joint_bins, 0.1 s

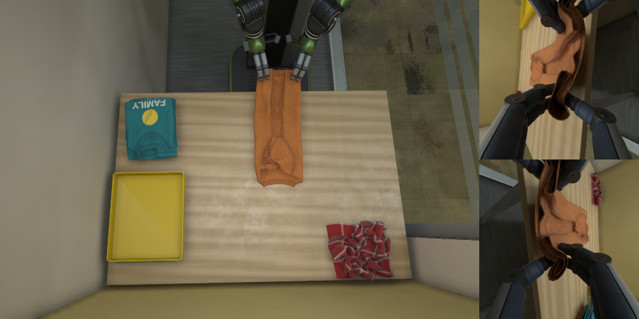R joints -32 -37 111 3 -58 20, 321 -100 88, 78 24 -57, 59 1 81, 0, tips 0 -7 142, 12 6 145, -12 7 144. L joints -51 -29 107 -1 -60 37, 321 15 87, 77 -31 -56, -59 0 -81, 0, tips 0 8 143, 12 -8 145, -12 -9 145. Torso joints 759. Base. Camera 859 -205 1093, -22 1 -97, 1 100 1

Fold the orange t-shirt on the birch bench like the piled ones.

131 128 138 132 111 126 0 128 128 128 128 128 128 128 128 128 132 128 138 134 113 124 0 128 128 128 128 128 128 128 128 128 128 128 128 128
